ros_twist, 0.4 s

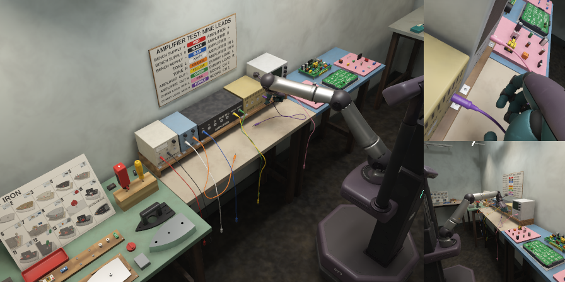R 671 95 900, 21 7 -98, 1 -100 -7, 21, tips 17 22 106, 17 72 108, 6 43 74, -10 40 66, -22 39 59. Base. Camera -464 1393 2113, 60 -46 -65, -65 -76 -6

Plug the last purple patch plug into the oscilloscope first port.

twist: {linear: {x: 0.004, y: 0.000, z: -0.053}, angular: {x: 0.00, y: 0.00, z: 0.00}}
gripper: {position: 0.021}
thumb: {thumb_x: 0.000, thumb_y: 0.000, thumb_z: 0.000}
index: {index_x: 0.000, index_y: 0.000, index_z: 0.000}
middle: {middle_x: 0.000, middle_y: 0.000, middle_z: 0.000}
ring: {ring_x: 0.000, ring_y: 0.000, ring_z: 0.000}
little: {little_x: 0.000, little_y: 0.000, little_z: 0.000}
cmd_vel: {linear: {x: 0.000, y: 0.000}, angular: {z: 0.000}}
